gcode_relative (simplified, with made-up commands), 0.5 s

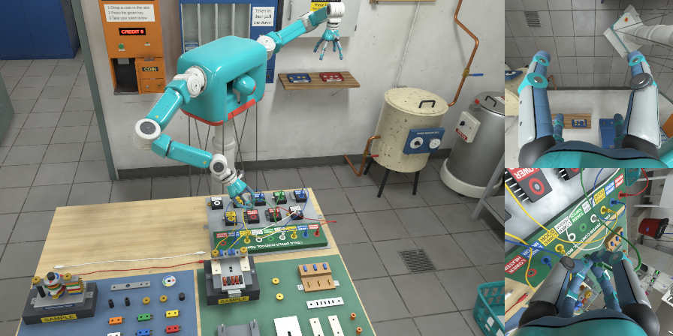R 468 -414 184, 60 17 -78, 73 -50 46, 1, tips 0 -1 120, 12 0 121, 0 13 121, -6 0 122. L 327 425 534, 0 0 -100, 0 -100 0, 126, tips 0 73 123, 73 0 123, 0 -73 123, -73 0 123. Base. Camera 1131 -1393 1267, -45 66 -60, 81 59 4

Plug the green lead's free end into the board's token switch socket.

T1 G91 G1 X78.9 Y21.5 Z-4.2 A2.9 B-5.4 C-1.8 S0.0
T1 M100 (thumb) 0.0 -0.9 1.4
T1 M100 (index) 0.9 0.0 2.0
T1 M100 (middle) 0.0 1.0 2.0
T1 M100 (ring) -0.5 0.0 2.5
